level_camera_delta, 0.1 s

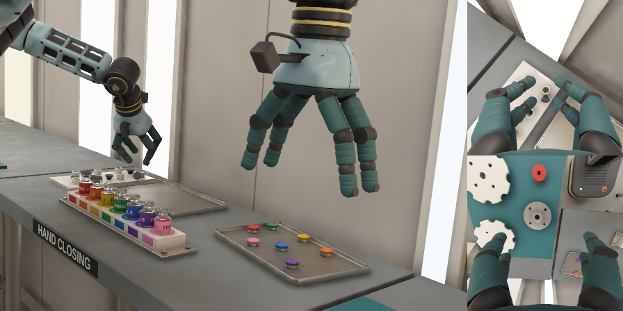R 85 118 597, 0 100 0, -70 0 71, 112, tips 19 -66 131, 19 66 131, -19 66 131, -19 -66 131. L -207 266 1371, 13 86 50, 97 0 -25, 27, tips 19 21 131, 19 -22 131, -19 -21 131, -19 22 131. Base. Camera 332, 1 18 98, 100 -7 0

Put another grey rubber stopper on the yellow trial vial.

R500500500500500500500 L500504499501505500501i500501500m500500500r500499500 B500500500
